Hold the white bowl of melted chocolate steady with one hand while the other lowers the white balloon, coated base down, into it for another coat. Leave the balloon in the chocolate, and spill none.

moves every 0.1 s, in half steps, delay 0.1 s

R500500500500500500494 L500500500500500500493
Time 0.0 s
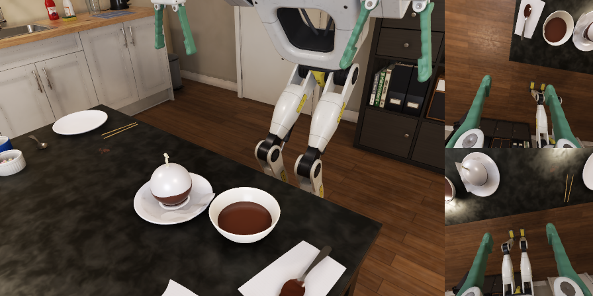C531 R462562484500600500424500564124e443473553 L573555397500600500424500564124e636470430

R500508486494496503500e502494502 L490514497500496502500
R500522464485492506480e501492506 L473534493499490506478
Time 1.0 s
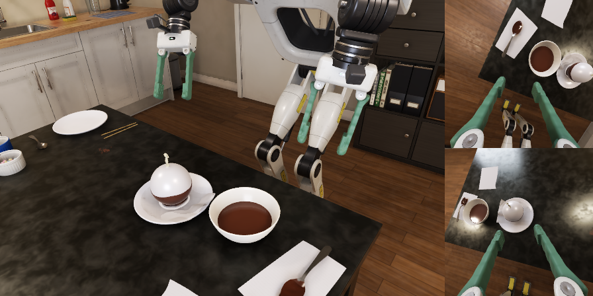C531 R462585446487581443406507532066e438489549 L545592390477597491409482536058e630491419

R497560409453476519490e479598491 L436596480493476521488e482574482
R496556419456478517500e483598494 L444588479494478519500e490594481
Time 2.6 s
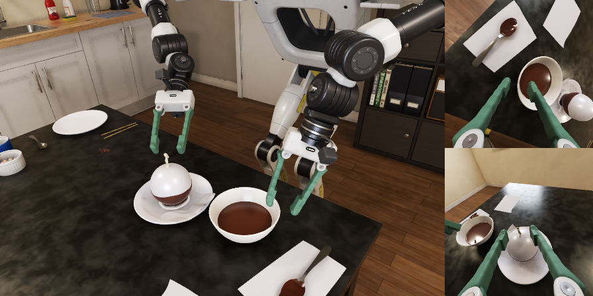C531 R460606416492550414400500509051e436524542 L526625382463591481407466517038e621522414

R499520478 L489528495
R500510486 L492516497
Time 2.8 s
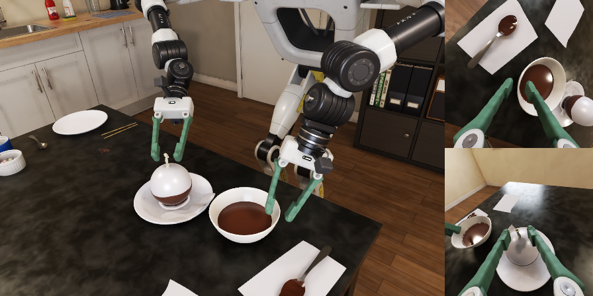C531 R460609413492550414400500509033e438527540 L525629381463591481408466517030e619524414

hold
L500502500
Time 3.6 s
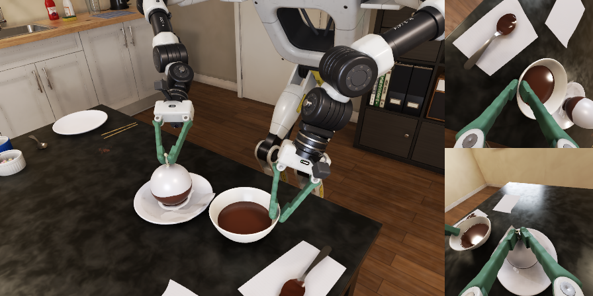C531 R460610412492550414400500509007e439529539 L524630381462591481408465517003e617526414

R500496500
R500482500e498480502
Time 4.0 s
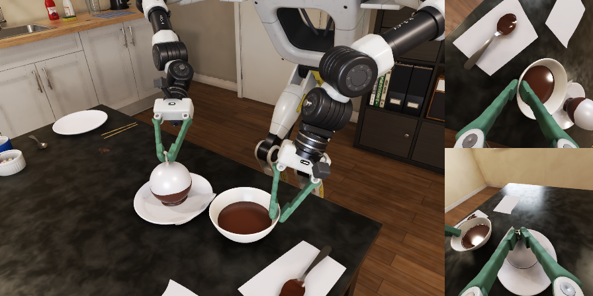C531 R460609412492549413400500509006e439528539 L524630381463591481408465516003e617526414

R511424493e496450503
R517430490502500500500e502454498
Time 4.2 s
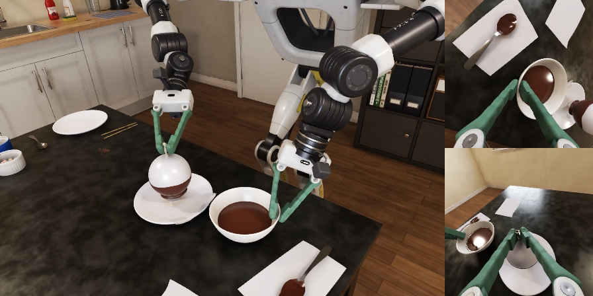C531 R460602412492549413400500509006e438524539 L524630381462591481408465516003e618526414

R520446488e509466491
R513468491
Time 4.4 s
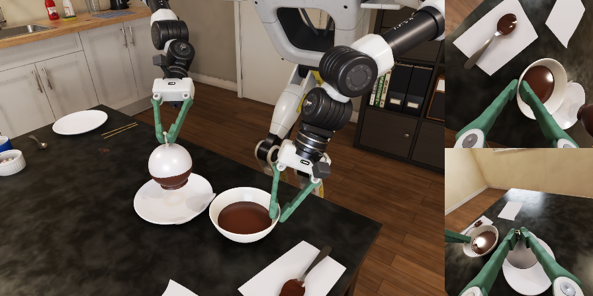C531 R463593410492550414400500509006e438518539 L524630381463591481408465516003e617526415

R507486495
hold
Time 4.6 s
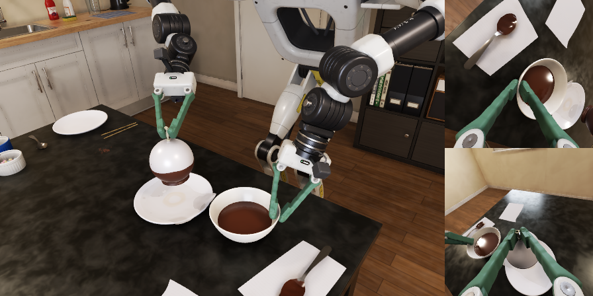C531 R464590410492550414400500509006e439516539 L524630381462591481408465516003e617526415

hold
hold
hold
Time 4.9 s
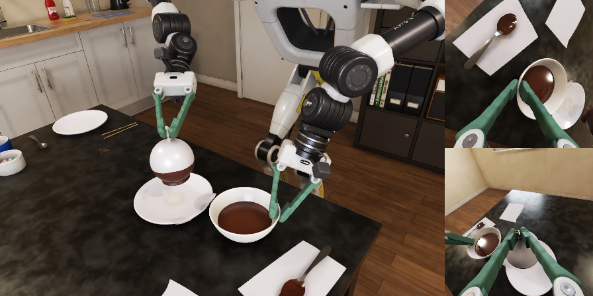C531 R464590409492550414400500509006e439516538 L524630381463591481408465516003e617526415

Re491520509
Re484540516
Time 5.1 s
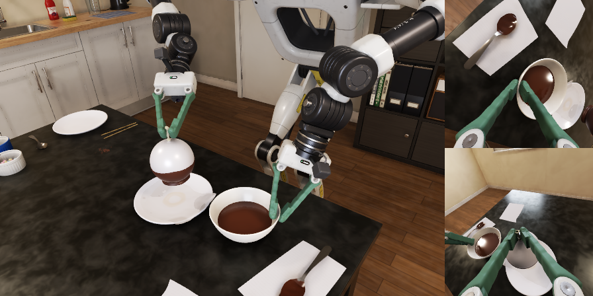C531 R464590409492550414400500509006e439516538 L524630381462591481408465516003e617526415

Re486550514
Re488550517
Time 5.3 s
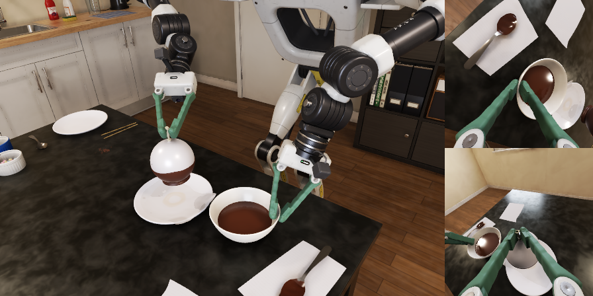C531 R464590410492550414400500509006e438520540 L524630381462591481408465516003e618526414

Re490550517
Re492554517
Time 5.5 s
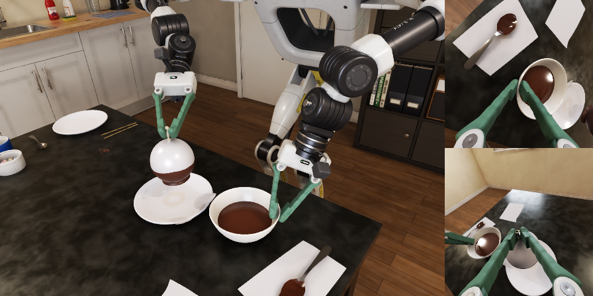C531 R464590409492550414400500509006e437525541 L524630381463591481408465516003e618526414

Re496552514
Re498550514
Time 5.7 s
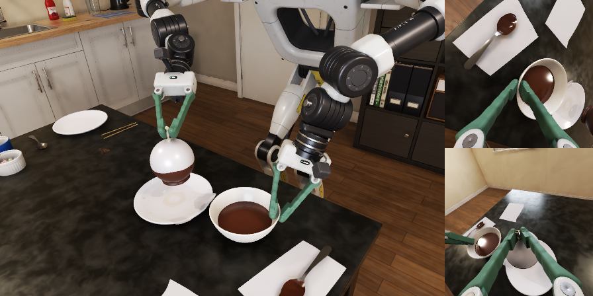C531 R464590410492550414400500509006e436531543 L524630381462591481408465516003e618526414

Re501550512
Re505552511
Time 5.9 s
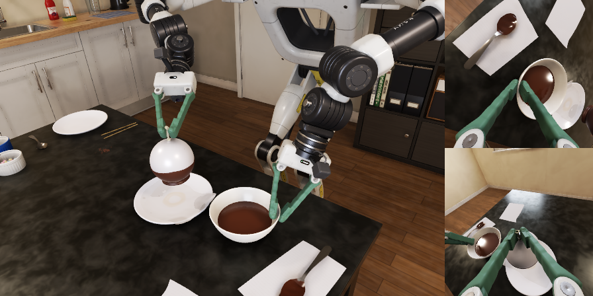C531 R464590409492550414400500509006e436536544 L524630381463591481408465516003e617526415

Re507552511
Re509552511
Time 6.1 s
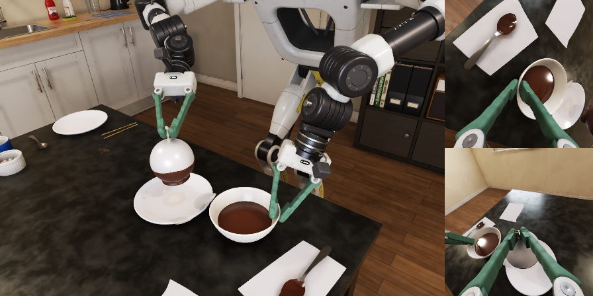C531 R464590409492550414400500509006e436542546 L524630381462591481408465516003e618526414

Re511550509
Re515550508
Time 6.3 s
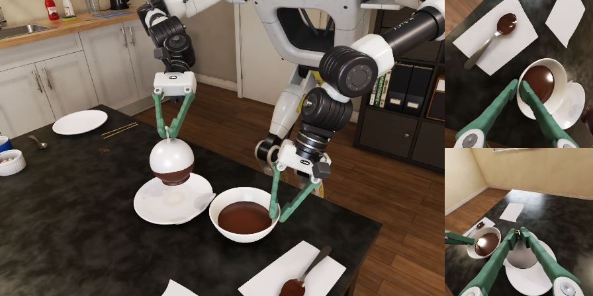C531 R464590410492550414400500509006e437547547 L524630381462591481408465516003e618526414

Re517552508
R508498497e520542500
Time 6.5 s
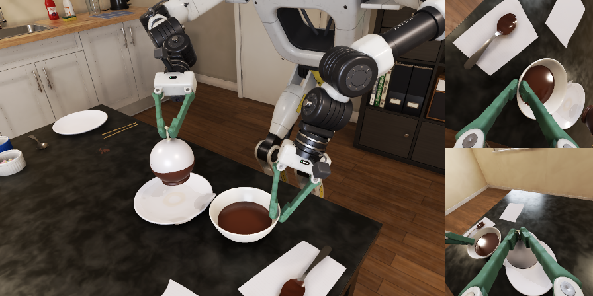C531 R464590409492550414400500509006e439553548 L524630381463591481408465516003e618526414

R526496485e524522485
R546492469e532504466
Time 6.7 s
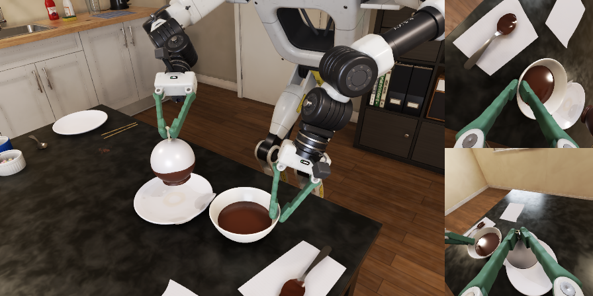C531 R465590409493550414400500509006e441557548 L524630381462591481408465516003e618526414

R567492458e544496451
R580492451e555492442
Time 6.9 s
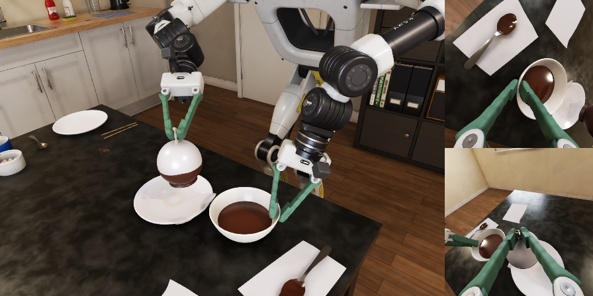C531 R471589405493550414400500509006e444558544 L524630381463591481408465516003e618526414

R585496448e561492441
R585498448e565490441
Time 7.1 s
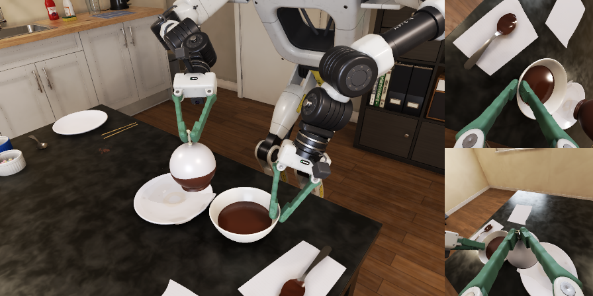C531 R480588400492550414400500509006e450557538 L524630381463591481408465516003e617526415

R585500450e569490444
R582504451e570490450
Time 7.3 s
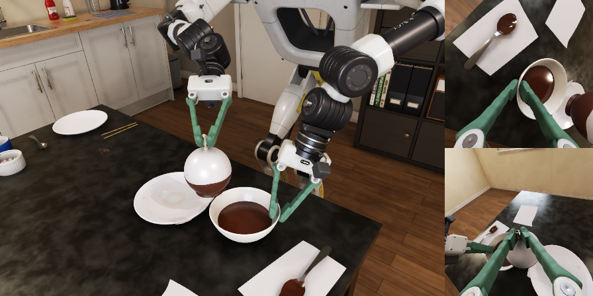C531 R489588394492550414400500509006e457556532 L524630381462591481408465516003e618526414

R572516456e567494458
R556530466e558500469
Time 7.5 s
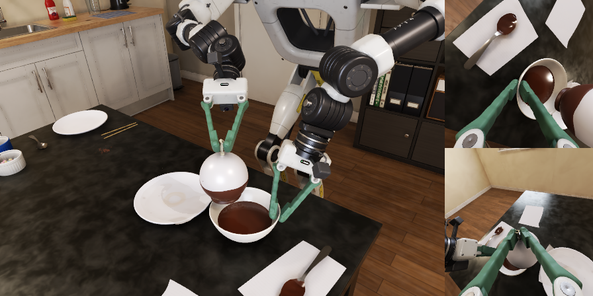C531 R498589389492550414400500509006e465555526 L524630381462591481408465516003e618526414

R537544478
R520548488
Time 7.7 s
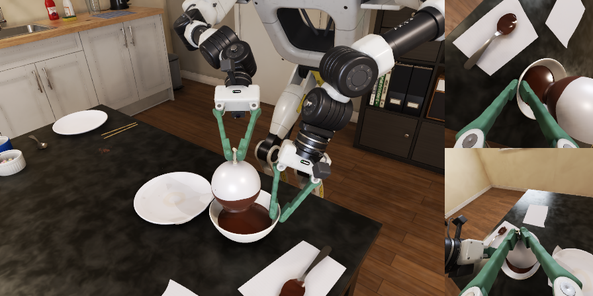C531 R504593385492550414400500509006e472555523 L524630381462591481408465516003e618526414

R509546495
R502542500
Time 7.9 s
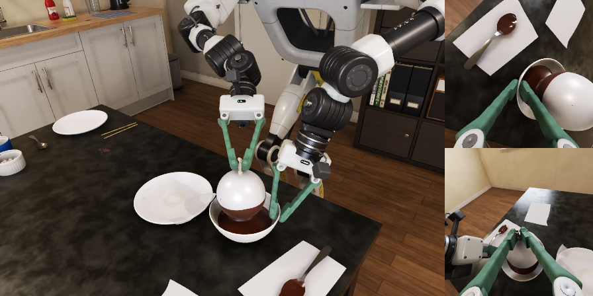C531 R505598384492550414400500509006e475556522 L524630381462591481408465516003e618526414

R500536502
R500530500
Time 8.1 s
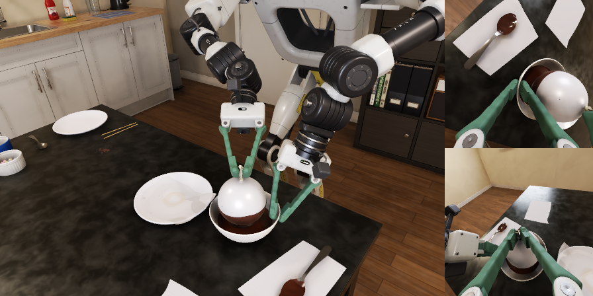C531 R505603384492550414400500509006e477558522 L524630381462591481408465516003e618526414

R502522500
R502514502
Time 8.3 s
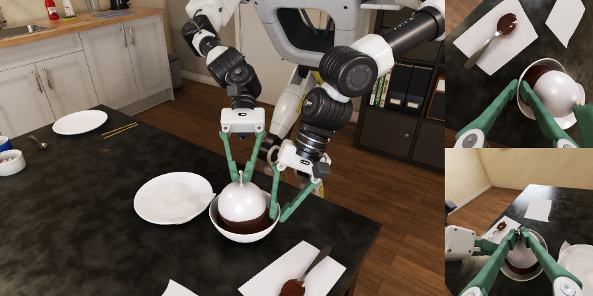C531 R505606384492550414400500509006e478560522 L524630381463591481408465516003e618526414

R499504506498500500500
R497494510496500500500
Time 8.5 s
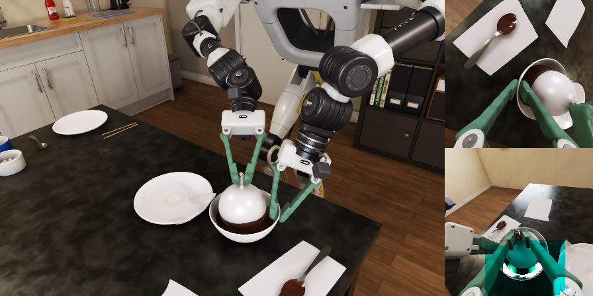C531 R506607385492550414400500509007e478560522 L524630381463591481408465516003e618526414

R496490516494500499500
R498492518494500497500
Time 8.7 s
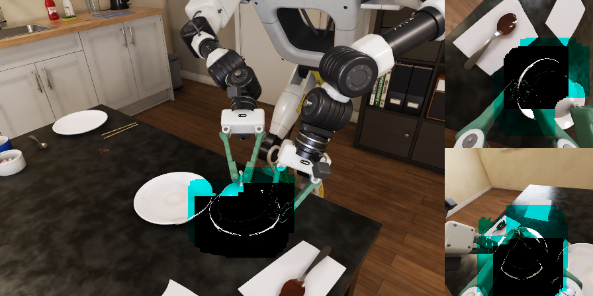C531 R505606386492548413400501509007e477561523 L524630381463591481408465516003e618526414

R500496518494500497500e476506515
R500498516496500500500
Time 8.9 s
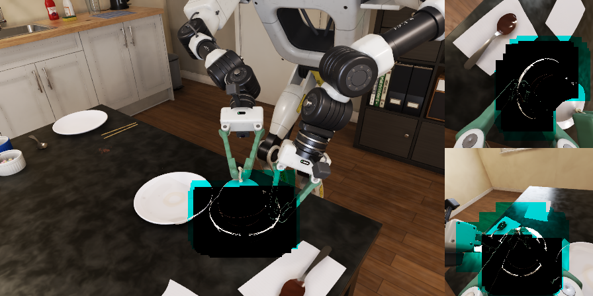C531 R505605388493546412400502509007e474563525 L524630381463591481408465516003e618526414

R501498508
hold
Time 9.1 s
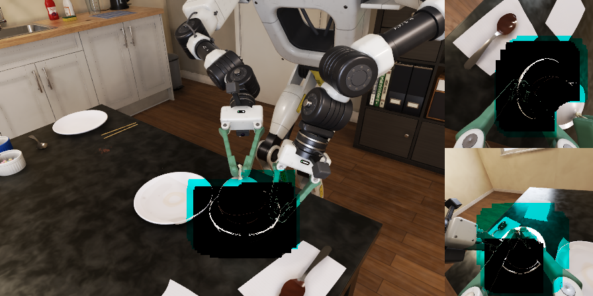C531 R505605389493545411400502509006e472563527 L524630381463591481408465516003e618526414

hold
R500500500500500500533
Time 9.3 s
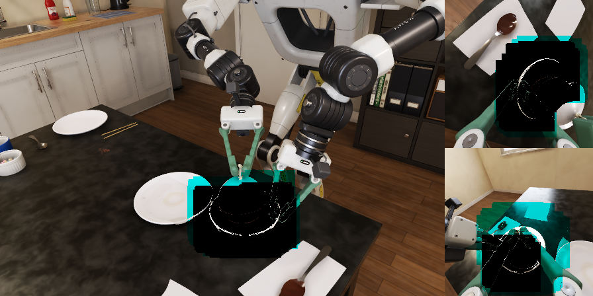C531 R505605389493545411400502509006e471563527 L524630381462591481408465516003e618526414

hold
hold
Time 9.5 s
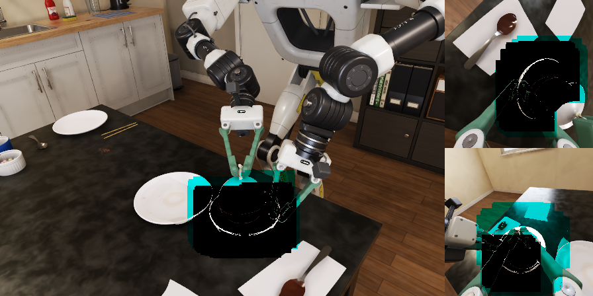C531 R505605389493545411400502509006e471563527 L524630381462591481408465516003e618526414

hold
hold
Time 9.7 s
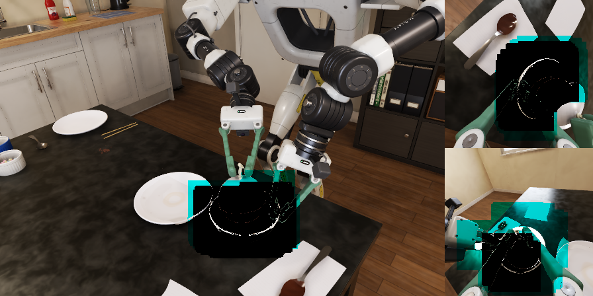C531 R505605389493545411400502509018e471563527 L524630381463591481408465516003e618526414

hold
hold
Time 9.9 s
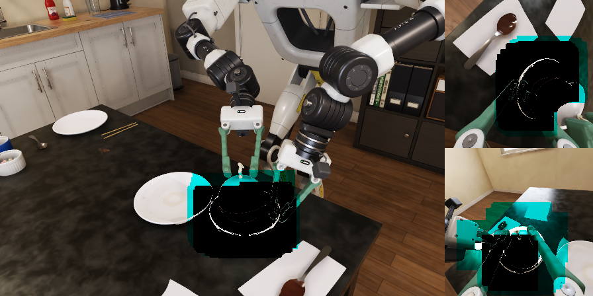C531 R505605389493545411400502509040e471563527 L524630381462591481408465516003e618526414

hold
R500494502500500500504 L502500500498500498512
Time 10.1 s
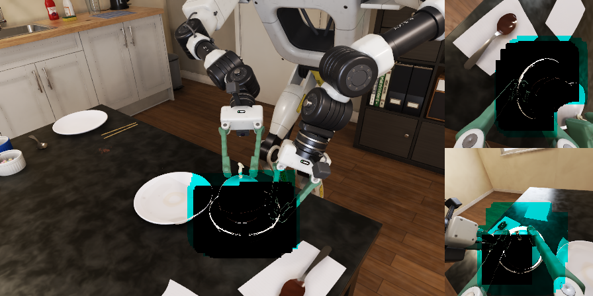C531 R505605389493545411400502509040e471563527 L524630381462591481408465516003e618526414

R499480506
R500460514500500500512 L500500500
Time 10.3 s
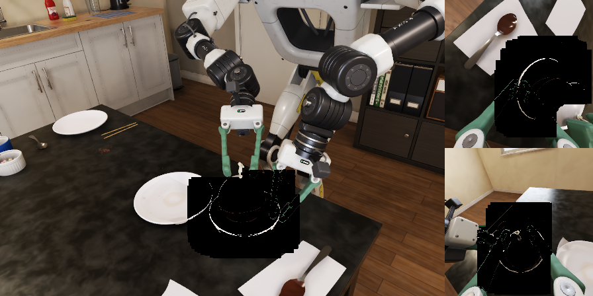C531 R505604390493545411400502509043e471563527 L524630381463591480407466516009e617526414

R505440529
R505432543500500500509e457490519 L502492500
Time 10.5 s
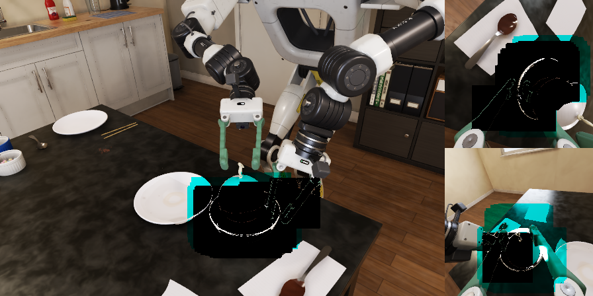C531 R505599392493545411400502509052e469562528 L524630381463591480407466516018e617526415

R504432551e457492521 L509476505
R504436555500500500507e463498524 L517456510500500502511
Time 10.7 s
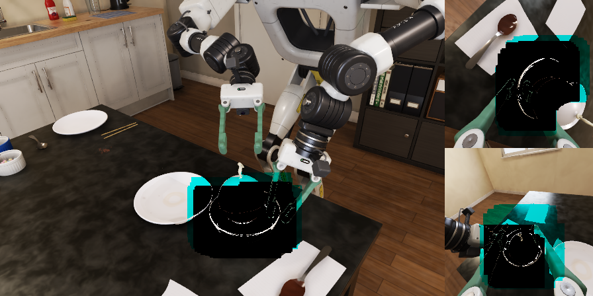C531 R506591397493545411400502509060e464562530 L525629381464591480407466516018e617526414

R506444555e471504523 L526430515
R504456549500500500504 L536416518502500500530
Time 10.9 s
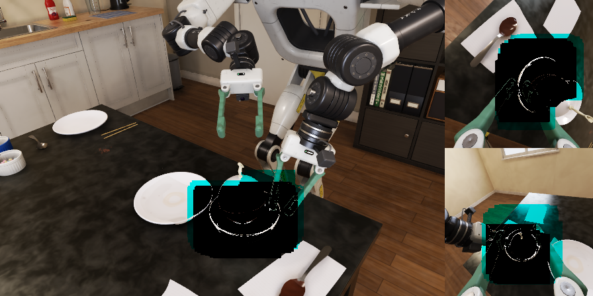C531 R506585403493545411400502509066e460561532 L527623383463591480408466517023e621523414

R503468539 L536410518
R501480524 L534416516500500498521
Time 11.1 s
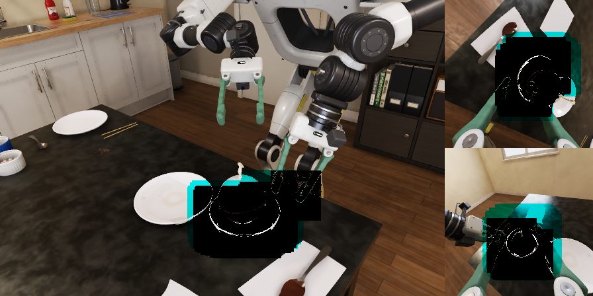C531 R506580408493545411400502509070e458562534 L531614385462590480408465516046e627519414

R503492510 L526432515
L519454510e522472505
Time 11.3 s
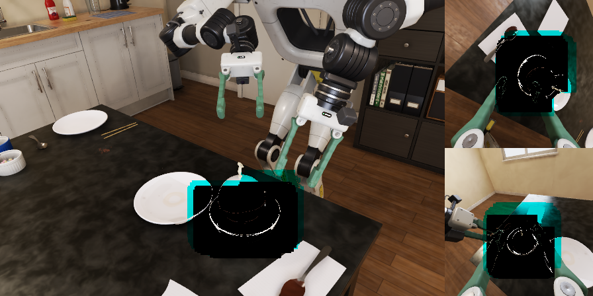C531 R506578410493545411400502509070e457563536 L534605387463590479408466517060e632515415

L509478505
hold
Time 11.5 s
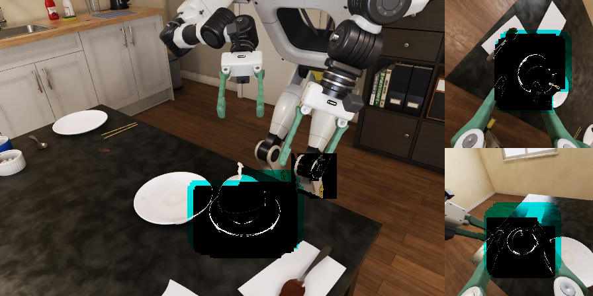C531 R507578410493545411400502509070e457563536 L536601388463591480408466517060e635512416

hold
hold
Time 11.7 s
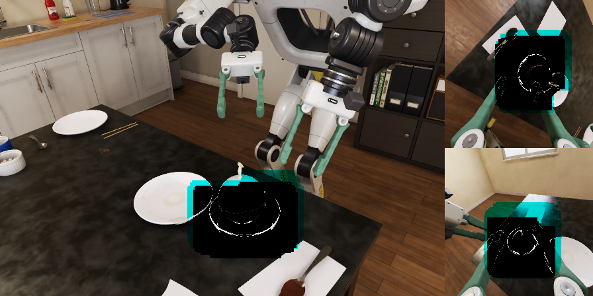C531 R507578410493545411400502509070e457563536 L536600388463591480407466517060e635511416

hold
L500500500
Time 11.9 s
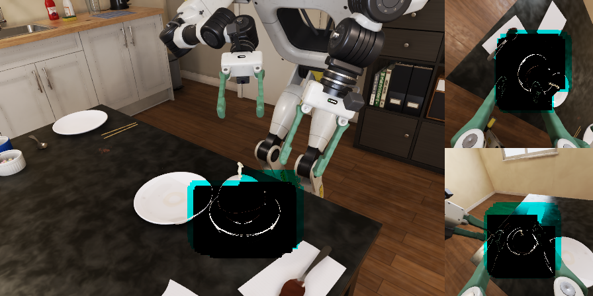C531 R507578410493545411400502509070e457563536 L536601388463591480407466517060e635511416

hold
hold
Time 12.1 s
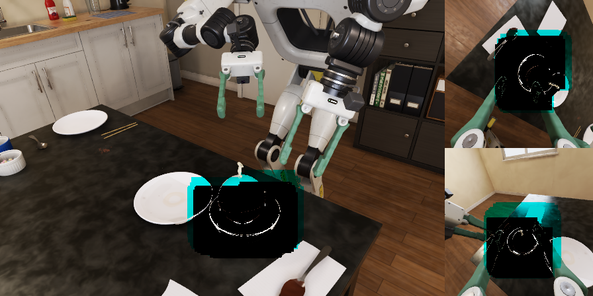C531 R507578410493545411400502509070e457563536 L536601388463591480407466517060e635511416

hold
hold
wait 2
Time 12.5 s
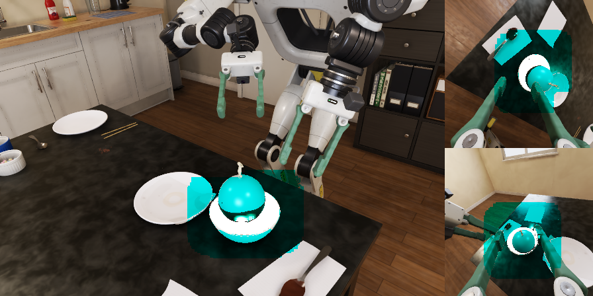C531 R507578410493545411400502509070e457563536 L536601388463591480407466517060e635511416

hold
hold
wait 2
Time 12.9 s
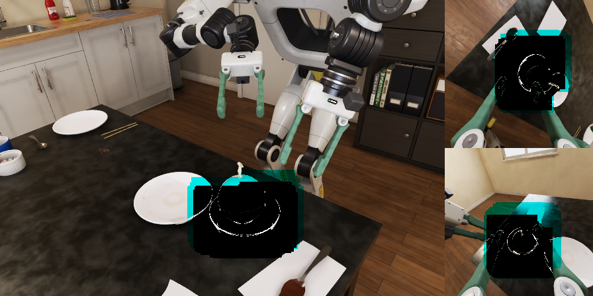C531 R507578410493545411400502509070e457563536 L536601388463591480407466517060e635511416

hold
hold
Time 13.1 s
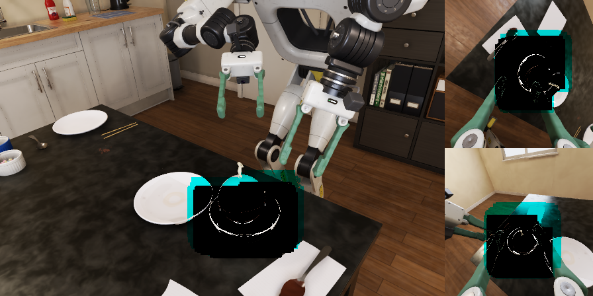C531 R507578410493545411400502509070e457563536 L536601388463591480407466517060e635511416

done
